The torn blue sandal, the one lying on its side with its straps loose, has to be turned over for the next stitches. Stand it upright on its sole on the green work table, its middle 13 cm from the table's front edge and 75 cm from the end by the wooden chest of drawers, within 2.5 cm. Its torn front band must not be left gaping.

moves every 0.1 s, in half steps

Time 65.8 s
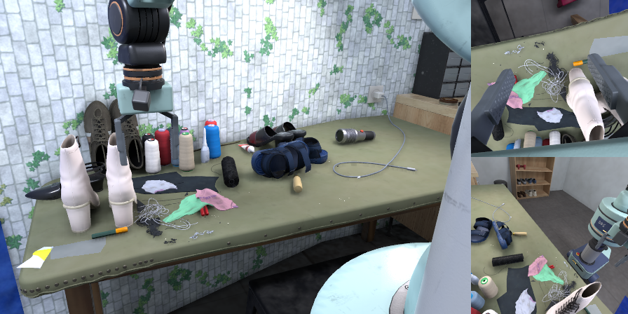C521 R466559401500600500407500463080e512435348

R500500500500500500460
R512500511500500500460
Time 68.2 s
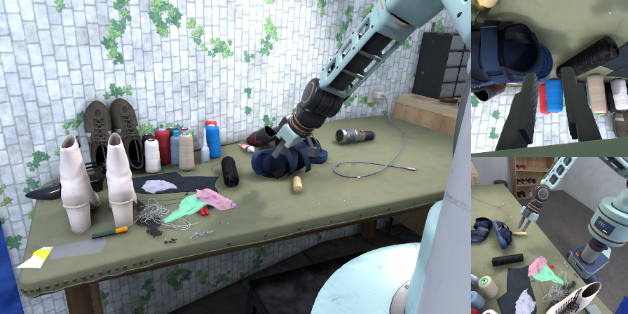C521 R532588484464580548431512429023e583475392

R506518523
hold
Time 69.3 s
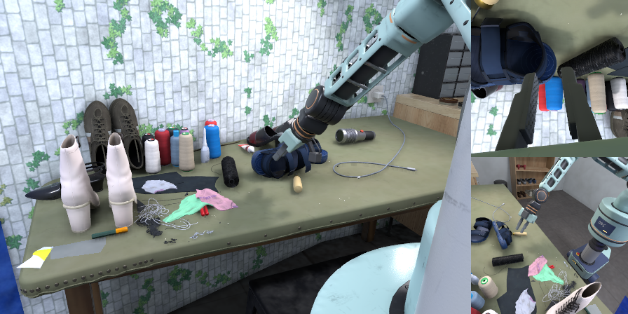C521 R533591486460577551433513427023e589482393

R497512512500502500500
R494526525
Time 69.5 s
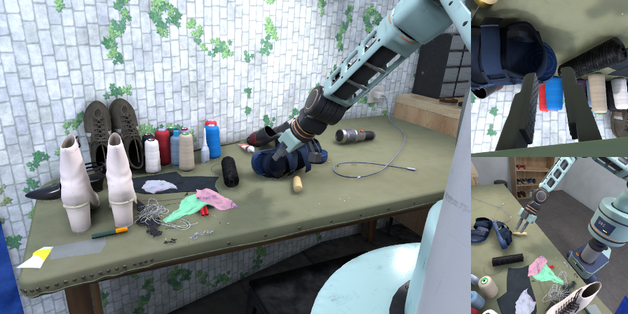C521 R533591487461577551433513427023e589482393

R490540536500504500500
R486548540
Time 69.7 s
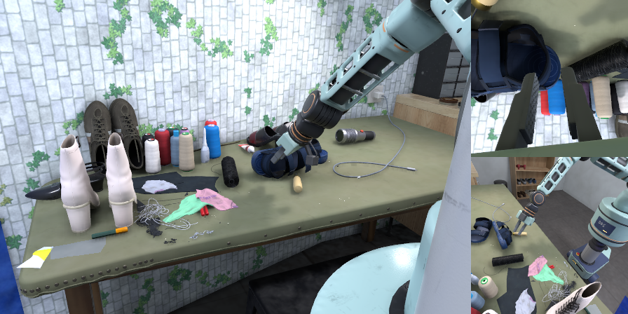C521 R532595490461577551432513428023e587486394

R480550539502504499500
R477552539
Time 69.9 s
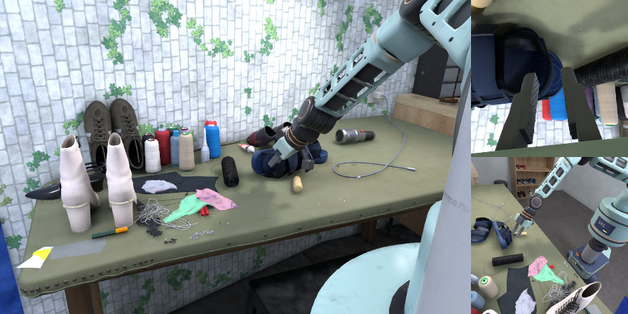C521 R530599494462577552431514429023e584491396

R479546532
R483538527
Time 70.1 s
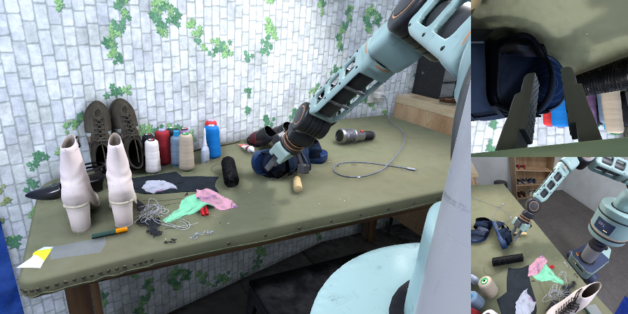C521 R528603497462577552431514429023e581496398

R487526518
R492516512
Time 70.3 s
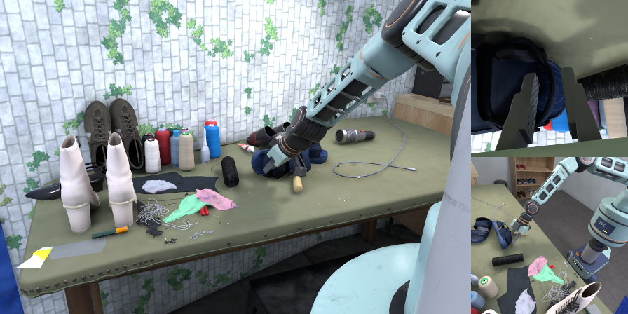C521 R527606498462577552431514429023e580499399

R495508507
hold
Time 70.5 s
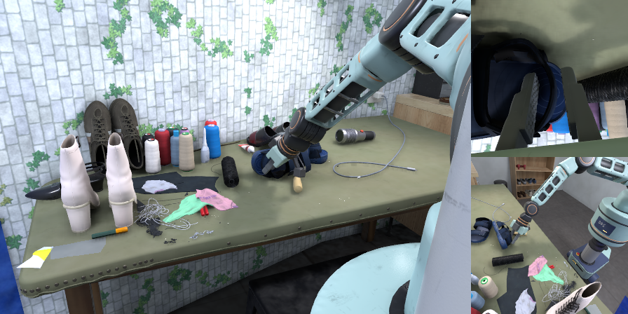C521 R527606499462577552431514429023e579501399

hold
R499498498500500500478
hold
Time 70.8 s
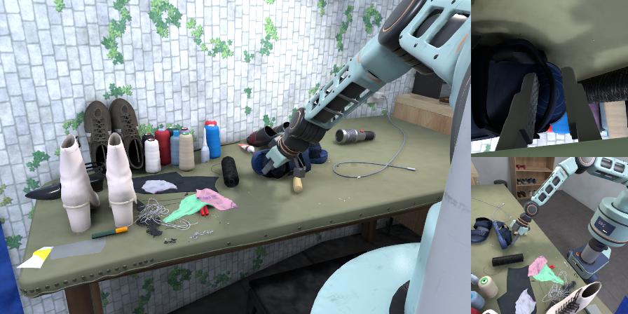C521 R527606499462577552431514429023e579501399

hold
hold
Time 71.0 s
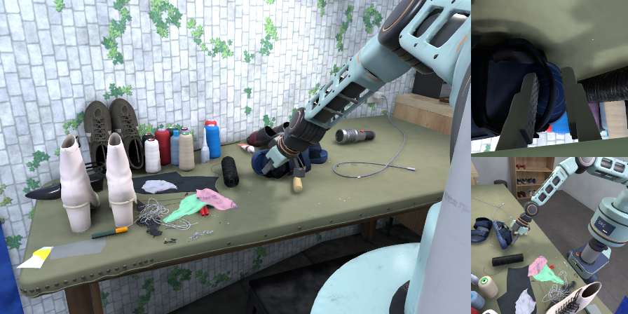C521 R527606499462577552431514429023e579501399

hold
hold
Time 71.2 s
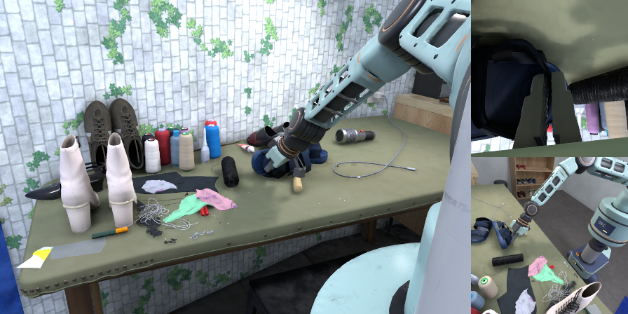C521 R527606499462577552431514429005e579501399

hold
hold
hold
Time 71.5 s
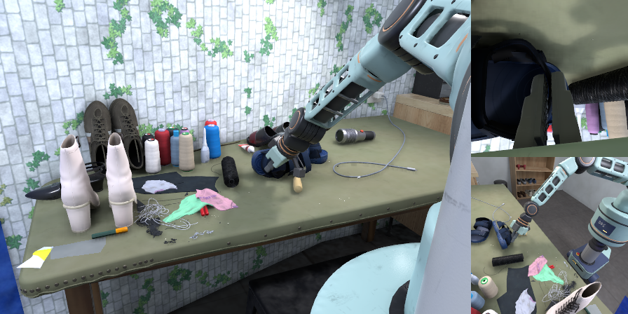C521 R527606499462577552431514429005e579501399

hold
R503498500
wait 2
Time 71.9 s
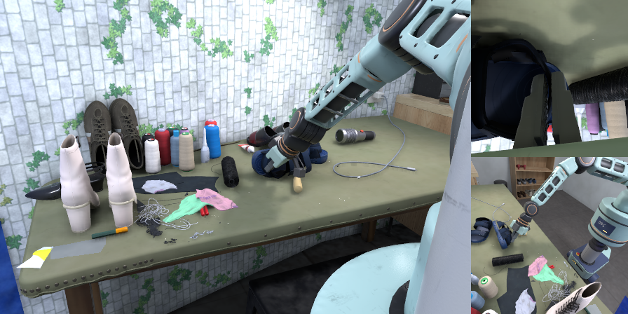C521 R527606499462577552431514429005e579501399

R501472502
R503446500499498498500
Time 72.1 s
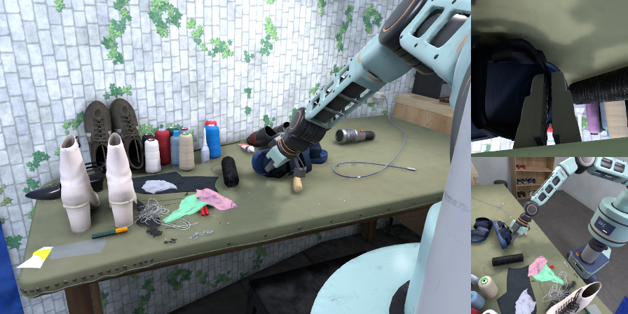C521 R527606499462577552431514429005e579501399

R506424498497490490500
R509424493495480478500
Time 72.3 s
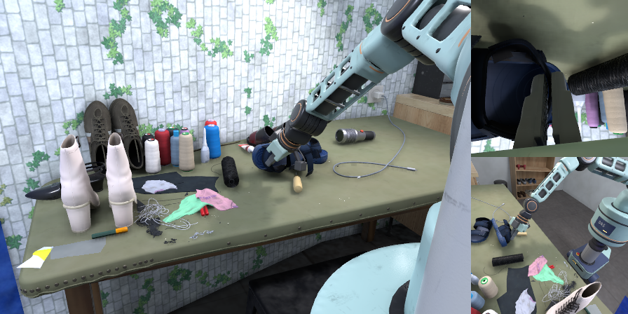C521 R527602499462577551431514429005e579496399

R512438490493472469500
R514454489493468465500
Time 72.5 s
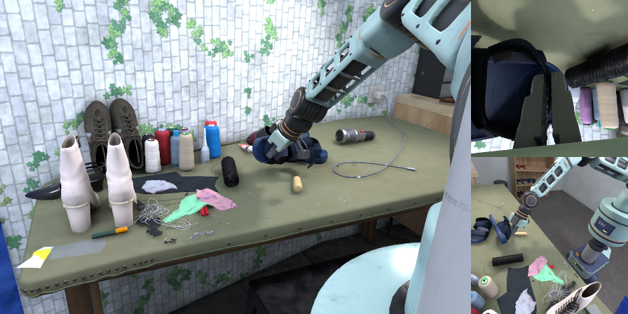C521 R528596498464580548437517424005e577490398

R520466489491468463500
R521472491491468463500
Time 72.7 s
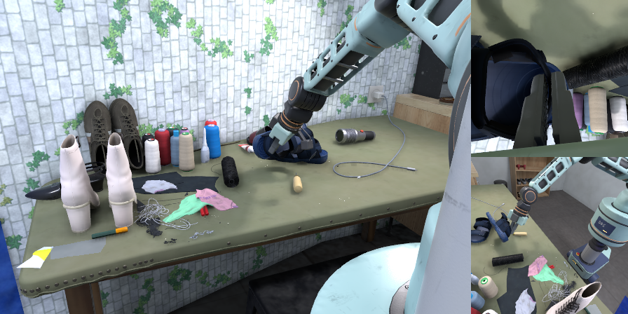C521 R530591497469585542448522417005e574487398

R524476488491468463500
R527476489491468463500
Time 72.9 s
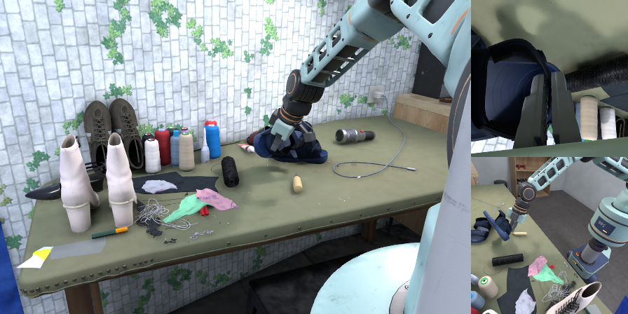C521 R531590496474589537458524412005e571485398

R530480486491468463500
R533484487491466463500
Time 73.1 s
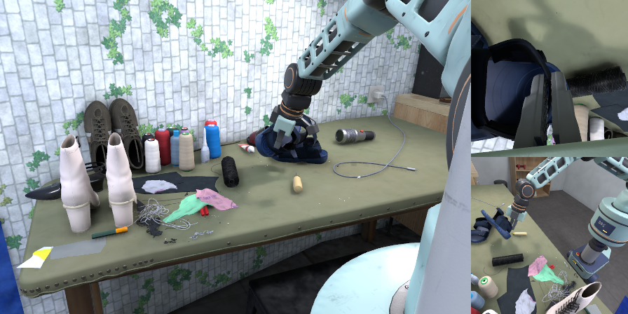C521 R533588496479592533467525409005e569484398

R537486486491466463500
R542486485491468463500
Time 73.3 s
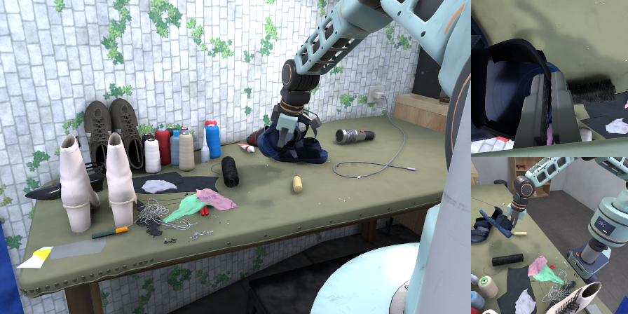C521 R537587494487595528481525405005e567484398

R547488483491468463500
R550488483491468463500
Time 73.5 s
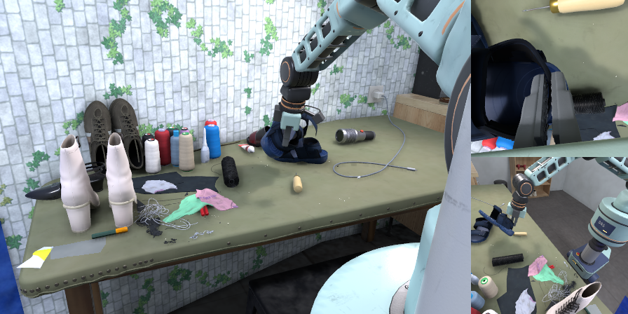C521 R540586493495597525492524403005e565483397

R556490481491468463500
R558492479490468465500
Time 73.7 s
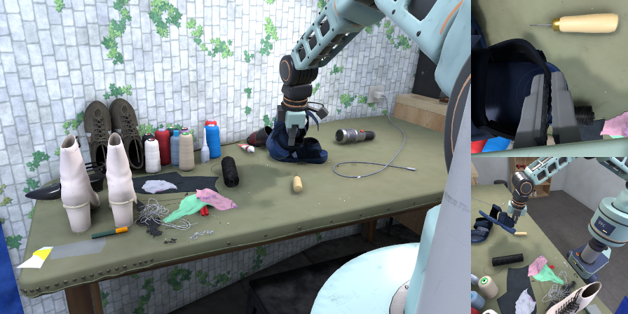C521 R545585491503598522504522403005e563482397

R564494477491468463500
R568494479493468465500
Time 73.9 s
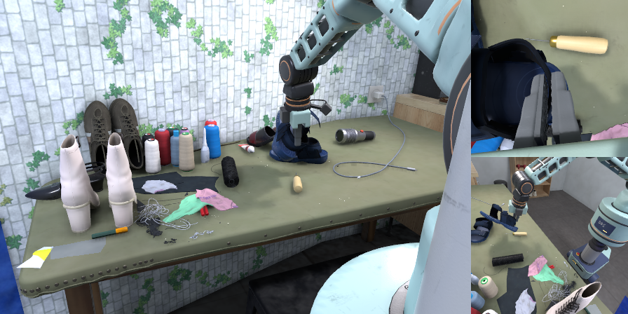C521 R549585489511597520515518403005e562481397

R572494478493468465500
R574494477493466465500
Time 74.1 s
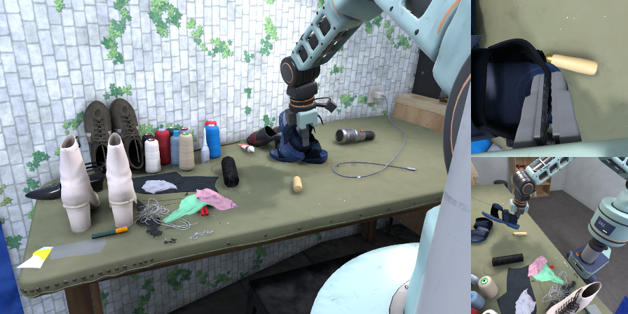C521 R554585488517597519523515404005e562479396

R577496474491466463500
R578498476491466463500
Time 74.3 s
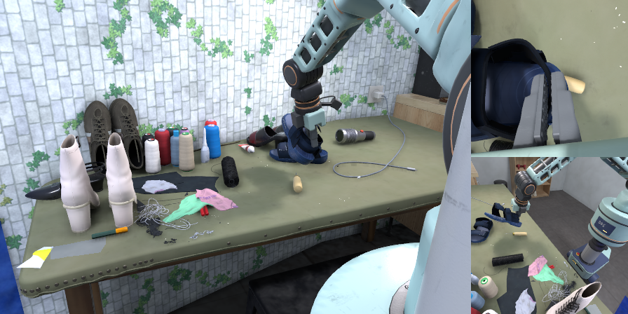C521 R562585486526595519536508407005e562477396

R578498476491468463500
R581500476491468463500
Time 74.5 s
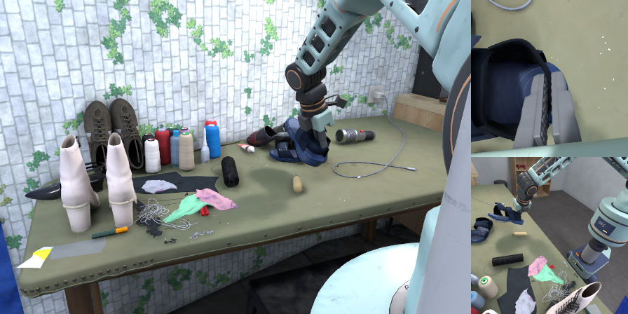C521 R566584484532593519543503410005e561476395

R581504476491468463500
R578504476491468463500
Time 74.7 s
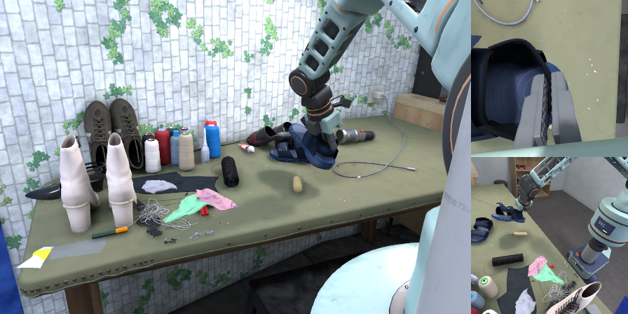C521 R575585482542589520553494415005e560475395

R575508478490468465500
R572510481490468465500
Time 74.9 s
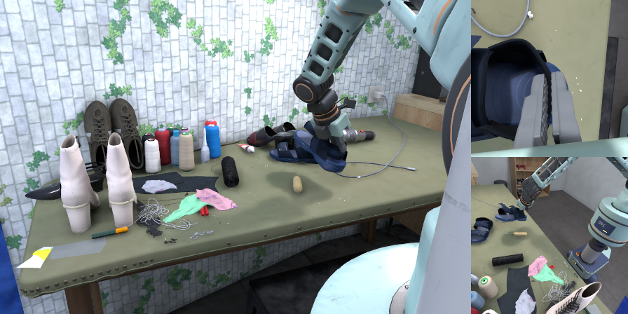C521 R581585480549584522559486421005e559474395

R569514481493468465500
R566518483493468465500
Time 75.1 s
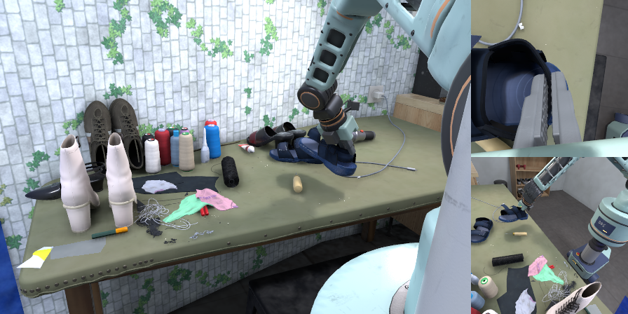C521 R587587479555580524565478427005e558474395

R562524481493468465500
R562532484491468466500
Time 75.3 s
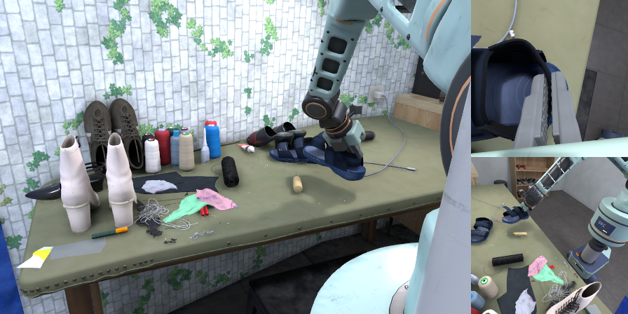C521 R591588477559576527568472432005e555475395

R553542486493474472500
R541544488495482478500
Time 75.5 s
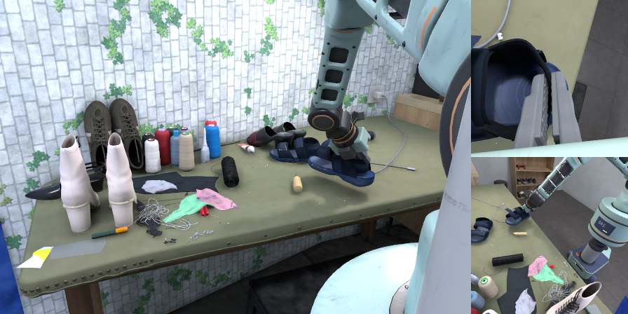C521 R596591476564571530570463439005e552478396

R527534492498490488500
hold
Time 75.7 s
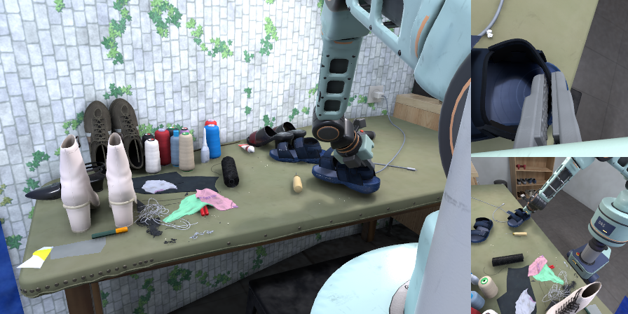C521 R600596475566567533571457444005e550481397

hold
hold
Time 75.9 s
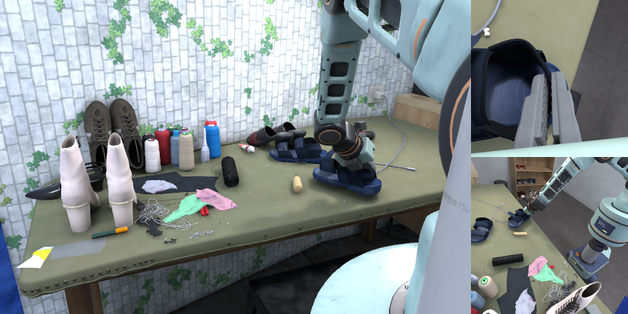C521 R600596475566567534571457444005e550482397

hold
R500506500502500499500
R500512500502500496500
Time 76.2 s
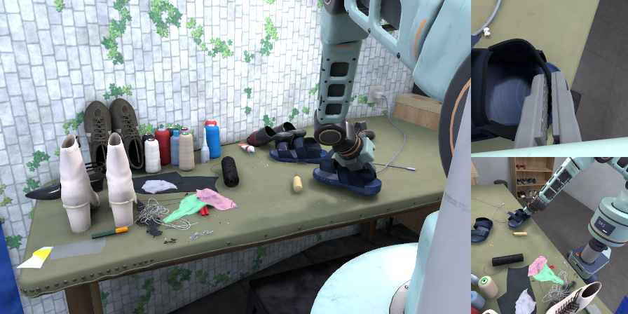C521 R600596475566567534571457444005e550482397

R499518498
R499516498
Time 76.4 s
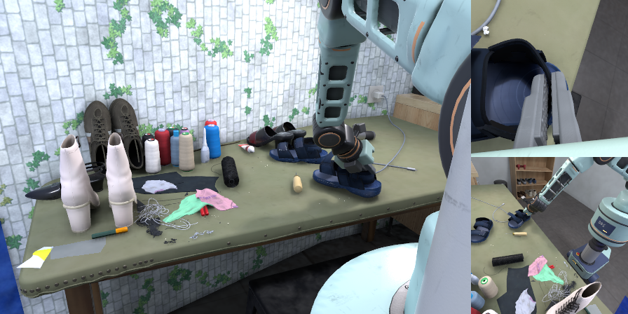C521 R600598475567566534571456444005e549484398

R499510498
R500506500500500500516
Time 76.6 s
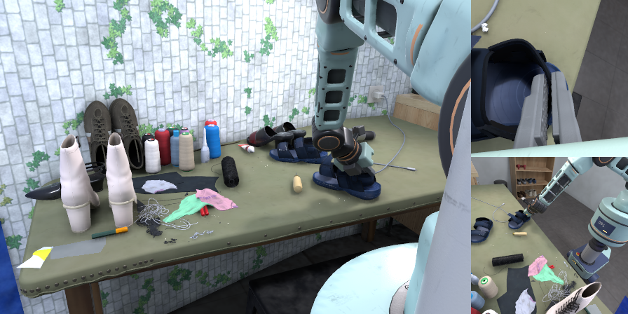C521 R600599475568565534570456444005e549485398

hold
hold
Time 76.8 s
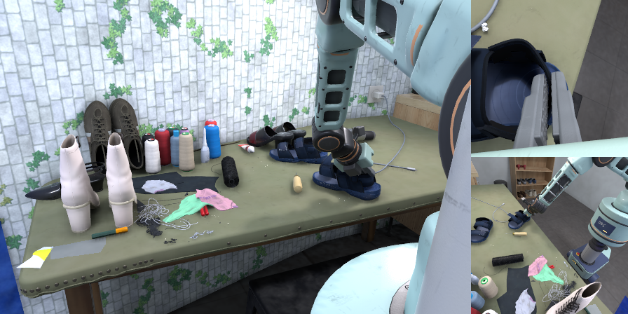C521 R600599475568565534570456444005e549485398

hold
hold
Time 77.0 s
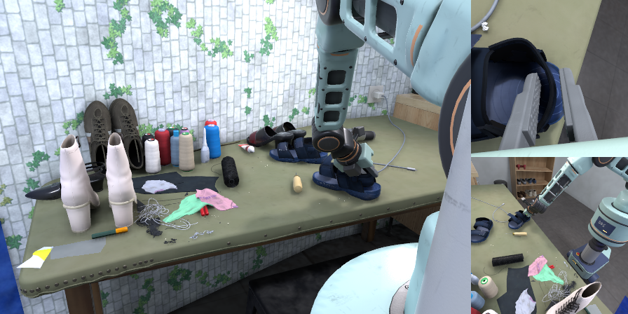C521 R600600475568565534570456444019e549485398

hold
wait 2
R485482491e497478493
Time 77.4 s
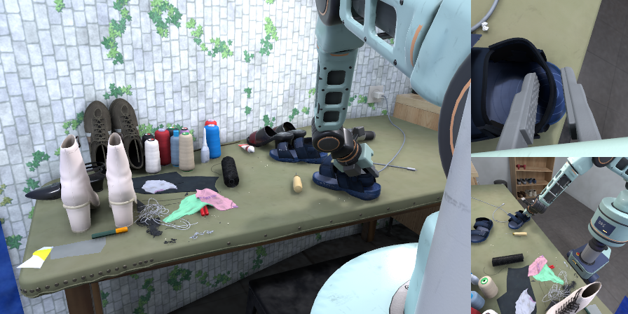C521 R600600475568565534570456444022e549485398

R466466483501500502518e490462488
R444446481500504510500
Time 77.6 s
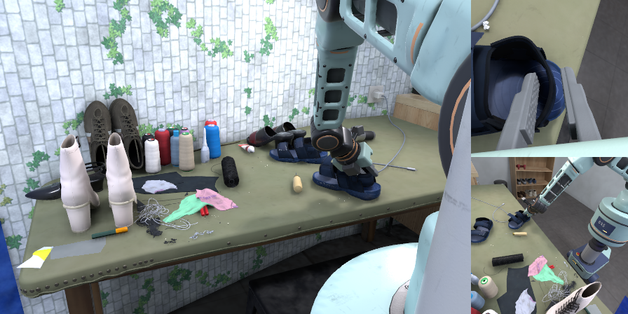C521 R599598474568565534570456444022e548483397

R429440485501506520500
R423446503499510534500
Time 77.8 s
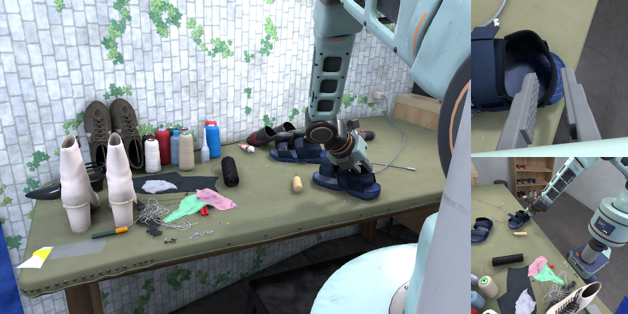C521 R593593473565568533571459443026e548477395

R418458522498512542500
R413472552499514547500
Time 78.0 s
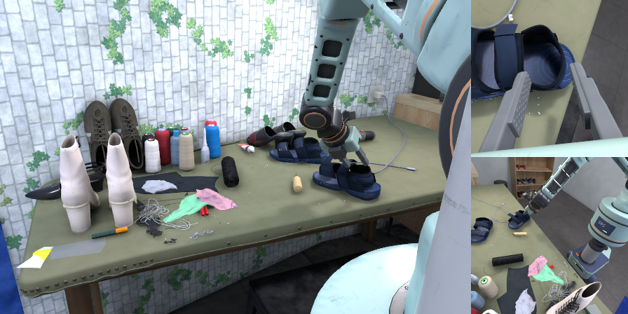C521 R586589473559575531574467441040e551472393

R411486568499516550500
R418500573499516550500
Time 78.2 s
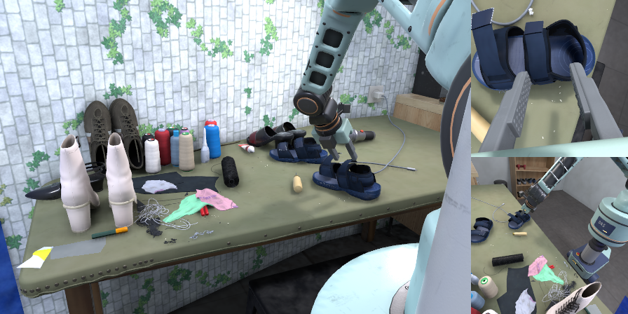C521 R579587478549582529575477438040e556472394

R431514568499514550500
R456530551501512546500
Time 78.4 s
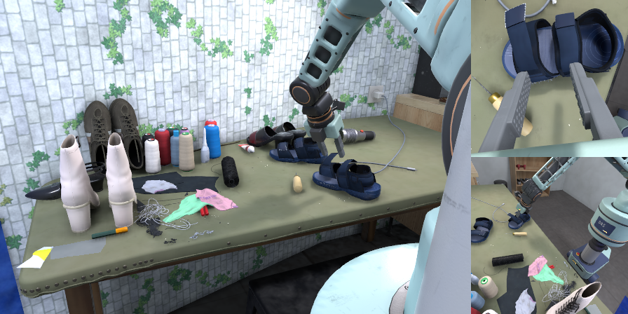C521 R573588484539588526574487434040e562476395

R475544533500510538500
R488552514502508524500
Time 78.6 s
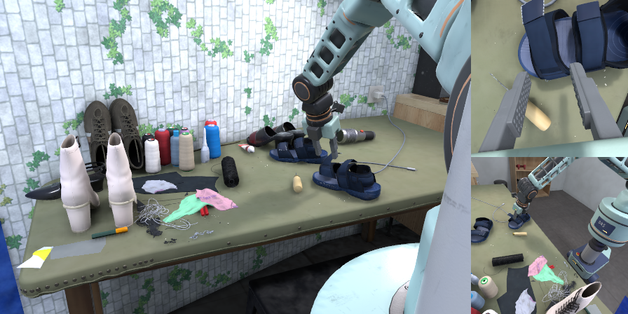C521 R570591488529592525573496432040e566481397

R491554502
R491546495501502504500
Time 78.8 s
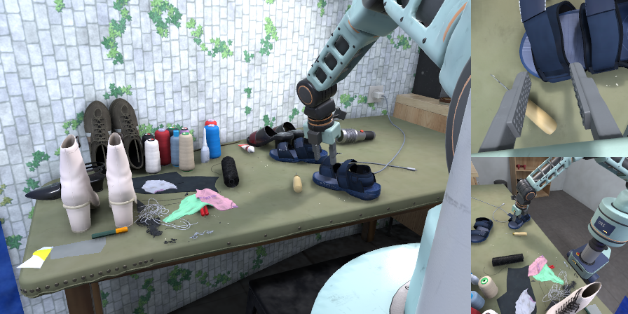C521 R569596489524594525572500430040e568484398

R491536492
R495522494
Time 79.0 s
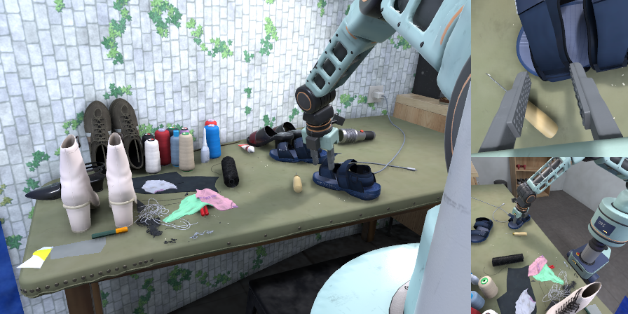C521 R568599488524594525572500430040e568486398

hold
hold
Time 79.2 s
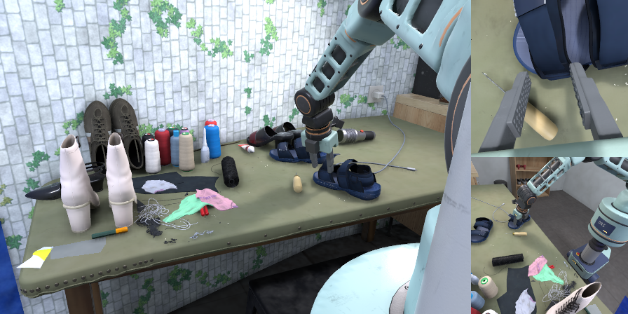C521 R568601488524594525572500430040e567487398

hold
R500478500498500501500
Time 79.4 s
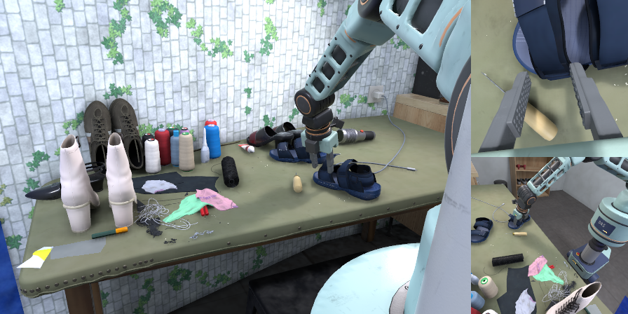C521 R568601487524594525572500430040e567487398

R499456498495500504540
R493426491486500514500
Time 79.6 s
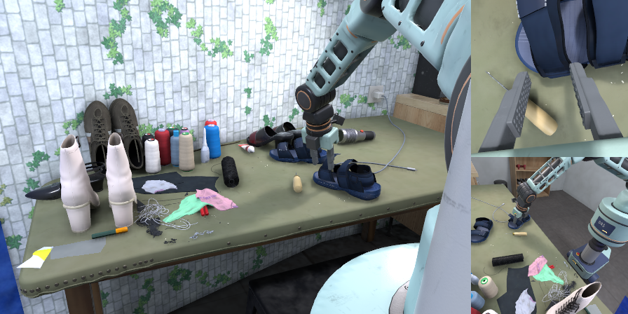C521 R568597487523594524572500430040e568485398

R483406483476500524500
R477386475467500532500
